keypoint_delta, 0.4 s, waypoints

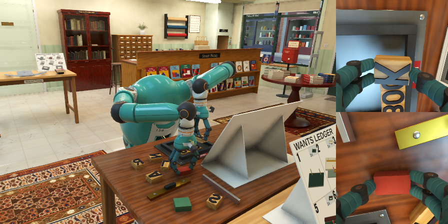R 73 505 864, 0 100 1, -91 0 -40, 45, tips 0 -31 145, 12 32 147, -12 32 147. L 164 458 1078, 7 99 -10, 52 -12 -84, 45, tips 0 32 145, 12 -31 146, -12 -31 146. Base. Camera 529, 1 30 95, 100 -2 0

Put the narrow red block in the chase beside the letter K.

R500499500487501494514501506t500517496i500486497m500486497 L499505499496501515504498485t500483496i500513497m500513497
